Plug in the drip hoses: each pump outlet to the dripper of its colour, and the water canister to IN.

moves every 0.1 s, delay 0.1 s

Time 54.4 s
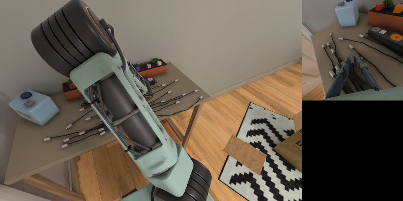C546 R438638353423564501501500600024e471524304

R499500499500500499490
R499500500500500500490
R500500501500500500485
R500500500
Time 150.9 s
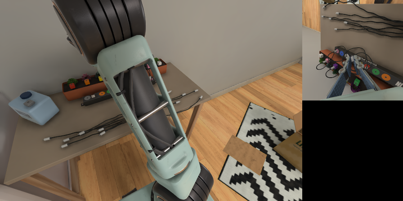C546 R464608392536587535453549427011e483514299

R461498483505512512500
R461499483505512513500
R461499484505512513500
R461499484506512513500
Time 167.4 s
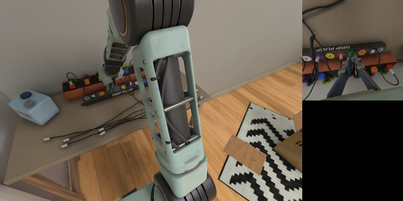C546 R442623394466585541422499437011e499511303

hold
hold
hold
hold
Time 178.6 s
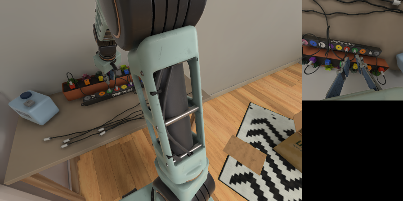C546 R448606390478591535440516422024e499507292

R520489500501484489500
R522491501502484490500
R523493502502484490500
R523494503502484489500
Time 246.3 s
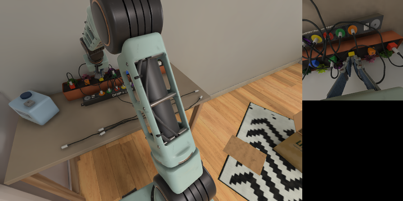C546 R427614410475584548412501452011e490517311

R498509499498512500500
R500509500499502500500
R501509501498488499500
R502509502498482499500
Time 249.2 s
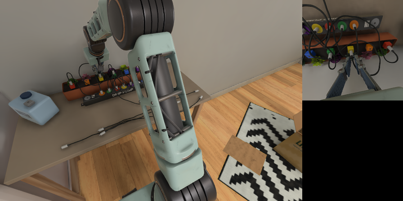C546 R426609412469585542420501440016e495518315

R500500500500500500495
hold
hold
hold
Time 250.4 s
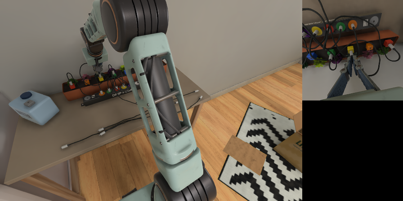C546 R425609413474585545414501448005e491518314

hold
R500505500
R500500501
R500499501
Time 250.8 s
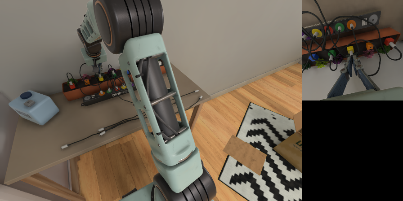C546 R426609412475585546413501451005e490518312

hold
hold
R500502500500500500500
R500506500499500499500
R500510500
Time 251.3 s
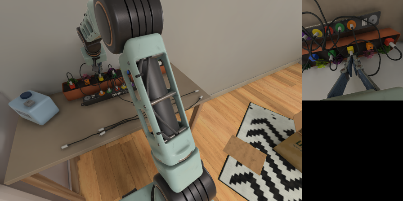C546 R426609412476586545413501451005e490518313

R500512500498499499500
R500513500498493499500
R501513500498487499500
R501513500499490499500
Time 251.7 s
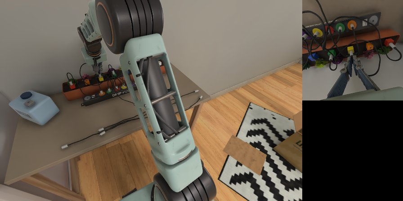C546 R425609413474586544415501447005e491519315

hold
hold
R500506500
R500500500
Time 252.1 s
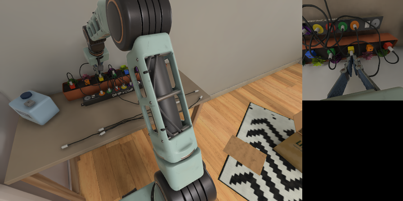C546 R426609413470586542420501440005e494519316

R500499500
hold
hold
R500498500500500500518
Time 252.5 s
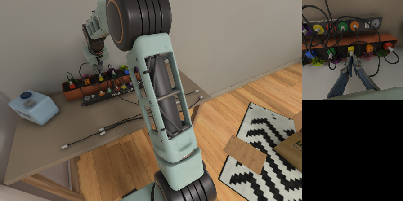C546 R426609412471587540420501440005e494519316

hold
hold
R500501500
hold
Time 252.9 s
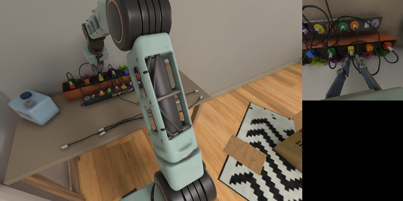C546 R426609413471587540420501440024e494519316

hold
R502494497
R506483492500500499500
R510473487499497495500
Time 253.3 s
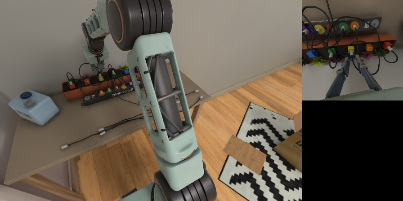C546 R427607412471587540420501440024e494518315

R513469485497493489500
R516470485496491486500
R520474486495491485500
R525478486495491484500
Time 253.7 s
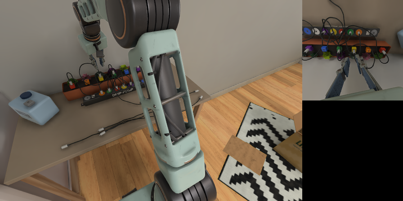C546 R433594405481592534428511432024e496515310

R529484487495490483500
R532489488495490484500
R534494489495490484500
R536498491495490484500
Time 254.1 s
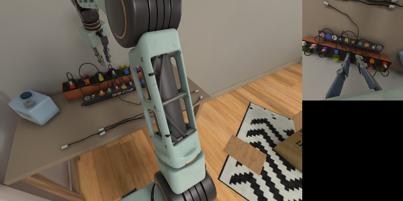C546 R446587399499597526443521421024e496514309

R536501491495491484500
R536503492496491483500
R535504492496490484500
R535507492495490484500
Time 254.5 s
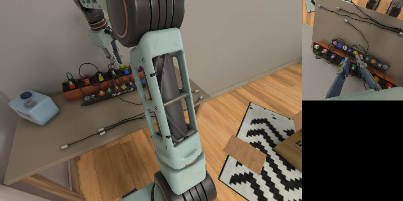C546 R461587396519596521461527412024e497514308

R536508493495491484500
R534508493496491484500
R535509492496490484500
R534510493495490484500
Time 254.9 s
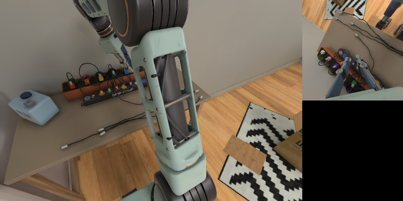C546 R477590392538591519482527405024e498513306

R534511494495491484500
R533513493495491484500
R534514492496490484500
R533515493496490484500
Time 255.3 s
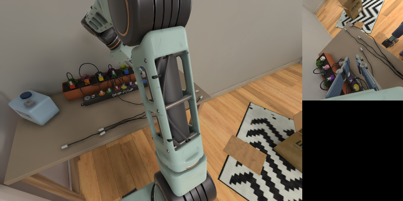C546 R492596389556581519502522402024e498512305

R532517494495490485500
R530520494495491485500
R528525493496491485500
R520530492496490484500
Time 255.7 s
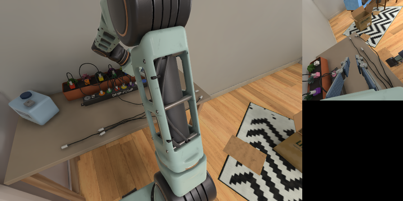C546 R506604386570567524521512403024e498512304

R511535492496490484500
R497539491496492488508
R484542490498496494500
R477540489499499498500
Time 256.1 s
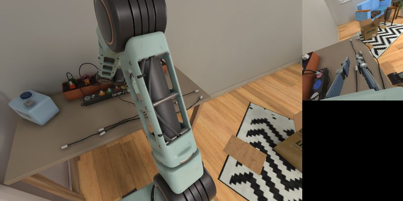C546 R509620382579554530535501406028e491517310

R477533490
R484520493
R493508497
hold
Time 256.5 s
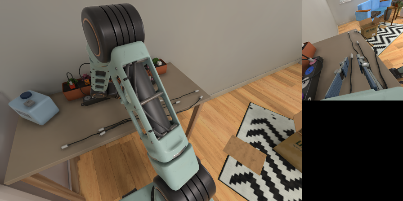C546 R501632378580553530535500406032e482525316

hold
R508502506500504500492
R517504511500508500500
R521506514500509500500
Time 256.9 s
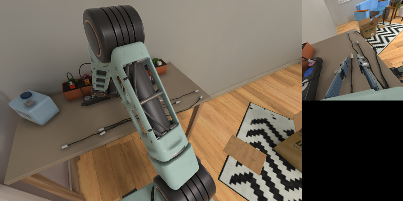C546 R503632380581553527531500405029e482526318

R519506512500508500500
R511511507500505500500
R504516503500502500500
R500513500
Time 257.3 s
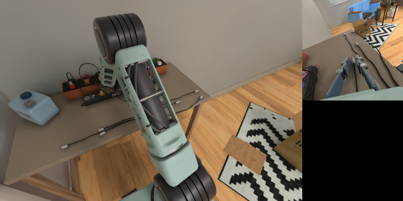C546 R509636384583553518522500402024e483530324

R500507500
R500503500
hold
hold
R500503500500500501476
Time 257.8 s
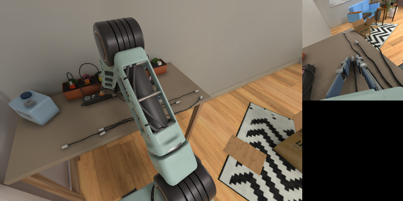C546 R509639384583552518521500402024e482533326

hold
hold
hold
hold
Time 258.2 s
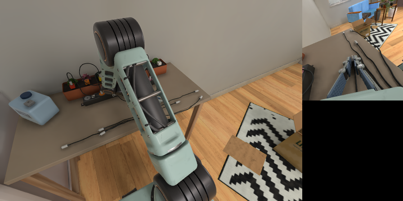C546 R510639384583552518521500402011e482533326

R499502501
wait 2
R498491501502501503500
R496479501504504505500
R493469499506508508500
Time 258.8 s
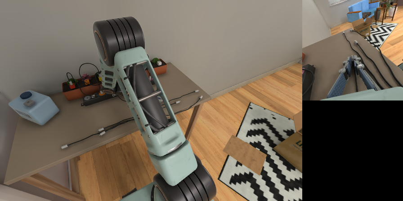C546 R509638384582554518521501402011e483531324

R488467498508511511500
R482469497509512512500
R477473496509512511500
R473477495509512511500
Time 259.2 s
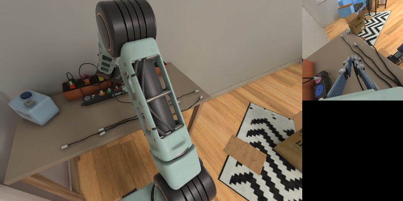C546 R504624383576564513505515401011e488522317

R471480495509512512500
R470484495509512512500
R469487495509512512500
R468488495509511512500
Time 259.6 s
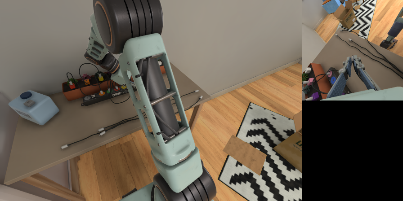C546 R491615381566575510483528405011e490518312

R467490495509511512500
R467492495509512512500
R466493495509512512500
R467495495509511512500
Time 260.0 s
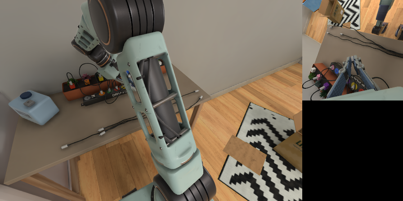C546 R477610379553584511461536415011e490516308

R466495495509512513500
R467496495509512512500
R466497496509512512500
R466498496509511512500
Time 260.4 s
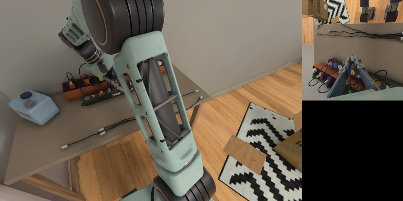C546 R462608377540591515440538430011e489514305

R466498497510511513500
R466498497510511513500
R466499498509511512500
R465500499509512512500
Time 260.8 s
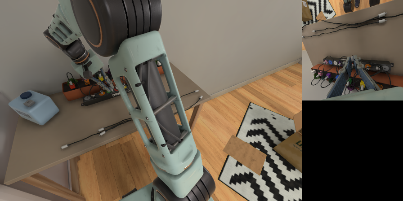C546 R445607375525594524420534450011e487513300

R465500501509512513500
R465500503509511513500
R467500505509511512500e494502499
R467500508510512512500
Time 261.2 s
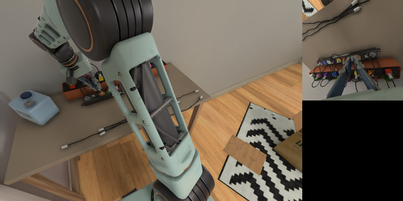C546 R431607376514594532409525467011e485514299

R469501512510512513500
R471501517509511513500
R475501523509511512500
R478501530508510511500
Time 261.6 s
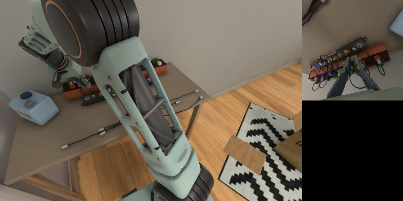C546 R416608383504589545401510490011e479517300

R481502535507508509500
R485502535504504505500
R489501530
R494500518
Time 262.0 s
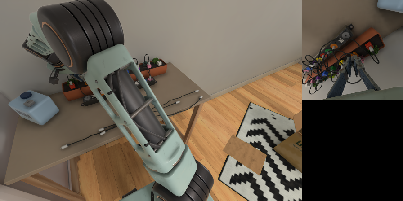C546 R409609395500586552400500500011e473522305

R498500505501500500500
hold
hold
hold
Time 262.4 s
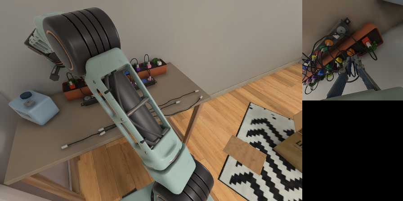C546 R407609400500585552400500500011e472525307

R502502500501500500500
R502505500
R501505500501500500500
R500504500
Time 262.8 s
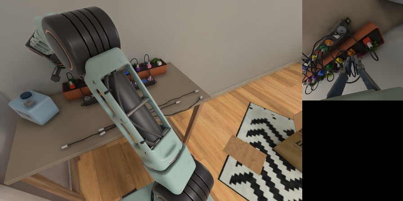C546 R408610400500585553400500500011e472525307

R500504500
R501504500
hold
hold
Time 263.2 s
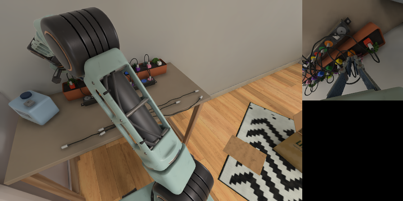C546 R408612400500584554400500500011e471525307

hold
R500501500500496500500
R501502500499492500500
R501503500499489500500
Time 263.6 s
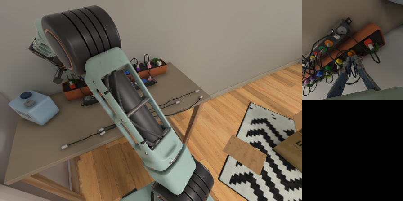C546 R408612400498584554400500496011e472524307

R502506500499487499500
R502508500499485499500
R502509500499483499500
R502509500499482499500
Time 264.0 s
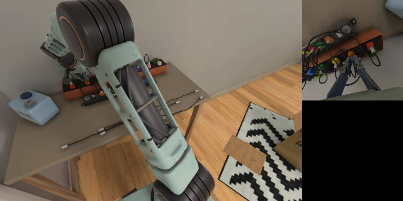C546 R409612400486584552403499475011e478521308

R502509500498482498500
R502510500498482498500
R502510501499484498500
R501509500499498499500
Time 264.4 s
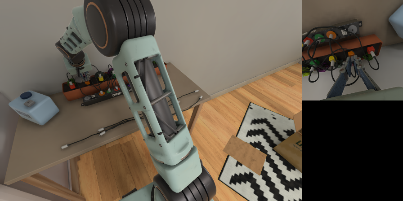C546 R410613401472584546414499450011e486519312

R499509499498512499500
R497508498498518499500
R497508498498517499500
R498507498498511500500
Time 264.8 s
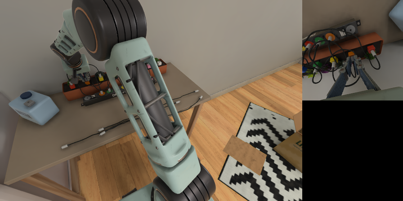C546 R409613401481584550407500464011e483520310

hold
R500507499
hold
R500507499498501499500
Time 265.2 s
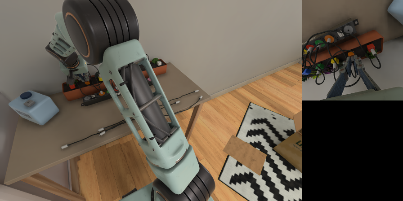C546 R409614401484584551405499470011e480521309

R499508499497508500500
R498508500496513500500
R499508500496502499500
R501508500498488500500
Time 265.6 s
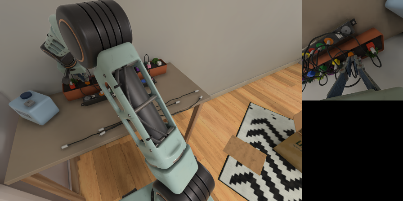C546 R409614401489586550402500480011e477522309

R503508500499483500500
R502508500499483499500
R501507500498489498500
hold
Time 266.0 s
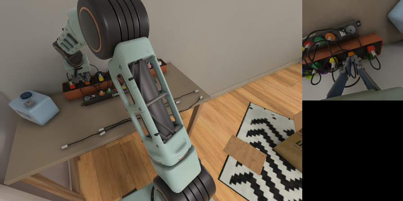C546 R409614401476586546409498458011e484520312

hold
R500502500499500500500
R500498500
R500497500500500500500
